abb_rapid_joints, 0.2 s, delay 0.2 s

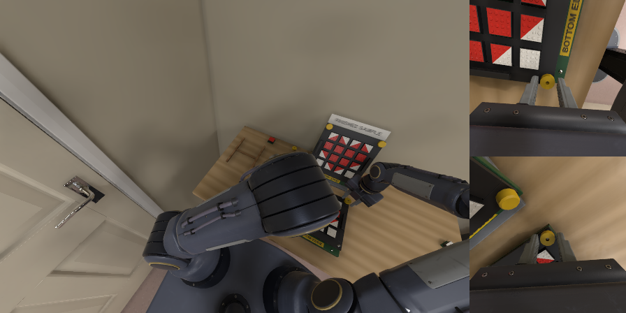R joints 28 41 17 96 -43 48 -125, 479 -330 864, 0 0 -100, -64 -77 0, 32. L joints -72 61 -30 106 25 36 114, 312 -102 864, -1 -1 -100, -100 9 0, 32. Torso joints 541. Base. Camera 41 25 1546, 56 22 -80, 37 -93 0
T_ROB_R: MoveAbsJ [28.4,40.6,17.5,95.7,-43.3,48.2,-125.4], vmax, fine, tool0;
T_ROB_R: g_MoveTo 31.6;
T_ROB_L: MoveAbsJ [-71.8,61.3,-30.1,106.0,25.1,35.9,114.4], vmax, fine, tool0;
T_ROB_L: g_MoveTo 32.2;
Set_torso [540.8];
Set_base [0.0,0.0,0.0];

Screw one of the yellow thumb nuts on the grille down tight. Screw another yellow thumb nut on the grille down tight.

T_ROB_R: MoveAbsJ [29.9,41.0,19.7,95.7,-45.0,49.0,-135.7], vmax, fine, tool0;
T_ROB_R: g_MoveTo 20.6;
T_ROB_L: MoveAbsJ [-73.5,62.3,-32.5,105.9,28.9,36.7,122.8], vmax, fine, tool0;
T_ROB_L: g_MoveTo 20.2;
